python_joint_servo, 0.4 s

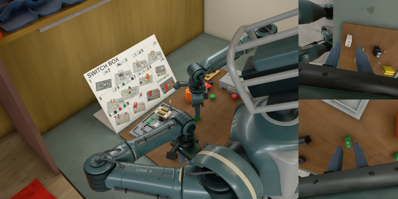R joints 100 39 -110 108 -87 75 24, 432 -149 65, 0 0 -100, 69 -72 0, 25. L joints 88 36 -96 137 84 -86 5, 275 98 77, 0 0 -100, 99 -10 0, 35. Torso joints 390. Base. Camera -182 577 957, 61 -47 -64, -68 -72 -12
right.servo_j([1.739, 0.675, -1.914, 1.879, -1.518, 1.310, 0.414])
right.gripper.move(0.025)
left.servo_j([1.542, 0.631, -1.670, 2.385, 1.472, -1.509, 0.087])
left.gripper.move(0.035)
torso.move(0.390)
base.move(0.000, 0.000, 0.000)

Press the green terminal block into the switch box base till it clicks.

right.servo_j([1.682, 0.665, -1.939, 1.861, -1.575, 1.263, 0.414])
